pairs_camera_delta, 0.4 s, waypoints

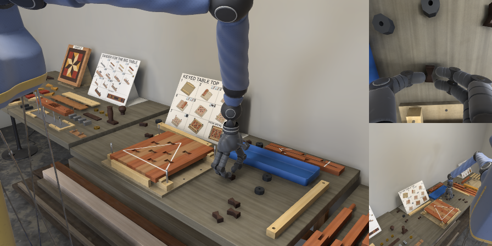R 179 198 1376, 3 93 37, -77 25 -58, 19, tips 0 -22 158, 15 20 159, -15 20 159. Base. Camera 724, -2 -93 -37

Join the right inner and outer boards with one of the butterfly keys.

position x=-1 y=+8 z=+4 rotation rx=+0.1 ry=+0.0 rz=-0.1 grip=-10 thumb thumb_x=+0 thumb_y=+5 thumb_z=+1 index index_x=+0 index_y=-6 index_z=+1 middle middle_x=+0 middle_y=-6 middle_z=+1
